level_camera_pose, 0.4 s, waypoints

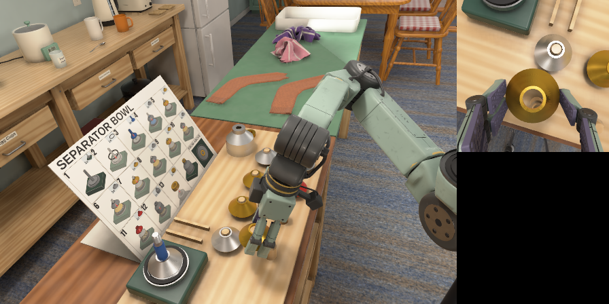R 10 550 435, -32 95 3, 10 0 100, 69. Base. Camera 648, -6 61 79, 100 9 0
R502637359468595503510500600069 B500500500

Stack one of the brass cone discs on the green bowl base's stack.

R468619353467594504514500599062
